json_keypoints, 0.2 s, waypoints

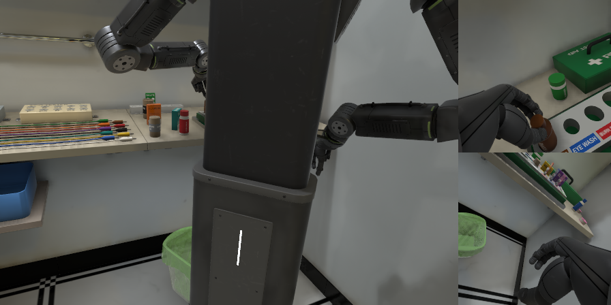R 259 -101 768, 0 0 -100, 91 42 0, 38, tips 13 14 104, 20 65 105, 6 65 105, -8 34 55, -18 33 50. L 450 340 906, 27 -25 -93, -70 -72 -1, 16, tips 12 -25 104, 20 -53 105, 5 -54 105, -8 -36 47, -18 -35 43. Base. Camera -613 -113 1107, 89 30 -35, 34 -94 7
{"right": {"points": [259.7, -100.6, 887.7, 232.9, -112.8, 767.8, 285.6, -88.2, 767.6], "thumb": [12.7, 14.0, 104.4], "index": [19.7, 64.8, 105.5], "middle": [5.5, 64.6, 105.4], "ring": [-8.3, 33.6, 55.4], "little": [-18.3, 33.2, 49.5]}, "left": {"points": [418.3, 369.4, 1018.1, 438.0, 326.8, 906.2, 462.8, 352.3, 906.5], "thumb": [12.1, -25.4, 104.3], "index": [19.9, -52.9, 105.3], "middle": [5.3, -54.1, 105.1], "ring": [-8.2, -35.7, 46.9], "little": [-18.4, -34.8, 42.8]}, "base": [0.0, 0.0, 0.000]}

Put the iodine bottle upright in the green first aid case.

{"right": {"points": [259.3, -101.4, 887.7, 232.7, -113.2, 767.6, 285.9, -88.4, 767.7], "thumb": [12.9, 13.8, 104.5], "index": [19.7, 64.6, 105.1], "middle": [5.5, 64.3, 105.4], "ring": [-8.4, 34.5, 54.2], "little": [-18.1, 33.2, 49.6]}, "left": {"points": [418.0, 369.5, 1011.2, 442.9, 332.2, 899.4, 457.5, 347.1, 899.6], "thumb": [13.4, -37.3, 101.5], "index": [18.9, -47.2, 102.9], "middle": [5.5, -48.9, 102.6], "ring": [-8.3, -35.4, 47.0], "little": [-17.9, -34.4, 43.3]}}
